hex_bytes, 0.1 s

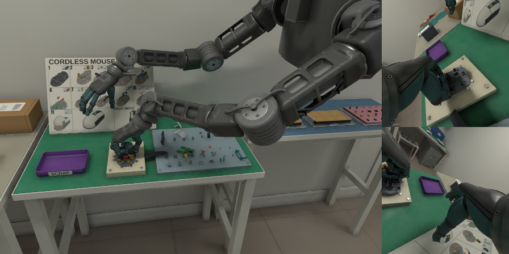R -320 475 928, -23 97 -3, -57 -16 -81, 96, tips 15 -12 123, 21 106 124, 4 106 125, -13 107 122. L -197 569 774, 0 100 0, 98 0 18, 3, tips 17 -33 106, 18 -58 108, 7 -43 69, -10 -41 62. Base. Camera 587, 2 50 87, 100 -5 0

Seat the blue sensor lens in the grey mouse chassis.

800800800800800800000800800800800800800800800800800800800800800800800800800FE88008008008007EA811800800800800800800800800800
